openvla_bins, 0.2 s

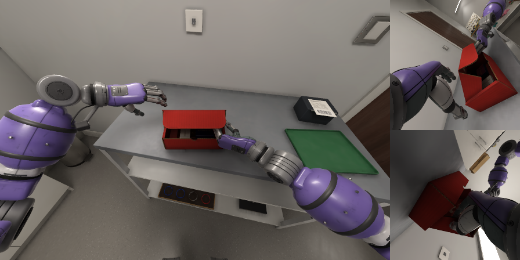R 102 -25 476, -14 -78 61, -98 19 2, 0, tips 15 39 123, 21 51 125, 3 51 124, -12 52 120. L -151 -77 458, 31 19 93, -90 37 23, 82, tips 15 2 125, 21 -95 126, 4 -95 125, -12 -96 122. Base. Head 0 48. Camera 442, 0 -67 -74

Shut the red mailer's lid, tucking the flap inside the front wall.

128 128 128 128 128 128 0 128 128 128 128 128 128 128 128 128 128 128 128 145 129 136 104 136 119 217 128 128 128 128 128 128 128 128 128 128 128 128 128 128 128 128 128
